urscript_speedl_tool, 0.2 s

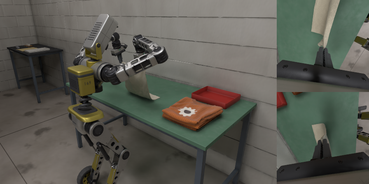R 31 403 1543, 17 97 17, -69 24 -68, 4. L -153 404 1732, 17 97 17, -69 24 -68, 2. Base. Camera 1506, -1 36 93, 100 2 0

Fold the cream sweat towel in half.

speedl(in_tool([0.001, 0.107, 0.063, -0.21, 0.00, 0.00]), a=5) # right
rq_move(255) # right
speedl(in_tool([-0.001, 0.110, 0.063, -0.23, 0.01, 0.00]), a=5) # left
rq_move(255) # left
set_base([0.000, 0.000, 0.00])
